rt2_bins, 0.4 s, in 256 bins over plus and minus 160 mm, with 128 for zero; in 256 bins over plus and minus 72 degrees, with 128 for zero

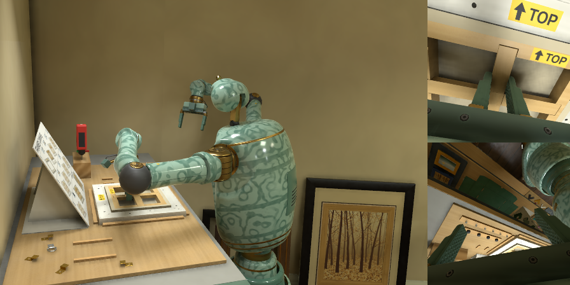R 451 -331 1082, 0 39 -92, -100 0 0, 110. L 434 280 921, 0 0 -100, 64 -76 0, 23. Base. Camera -301 1479 1450, 32 -92 -22, -94 -34 5

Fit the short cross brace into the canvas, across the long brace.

0 128 128 128 128 128 128 0 128 128 128 128 128 128 172 128 128 128
